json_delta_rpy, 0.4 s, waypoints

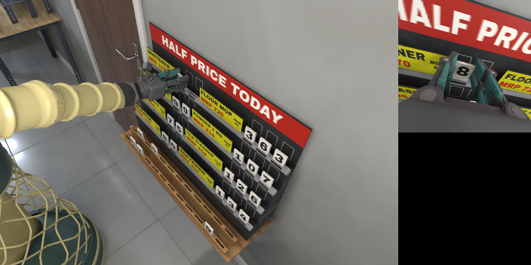R 732 415 390, 64 75 -19, 75 -66 -5, 39. Base. Camera 939 -359 989, -11 66 -74, 99 17 -1

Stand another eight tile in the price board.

{"arm": {"position": {"x": 3.2, "y": 6.2, "z": -8.0}, "rotation": {"roll": -7.1, "pitch": 2.8, "yaw": 0.0}, "grip": 0.27}}
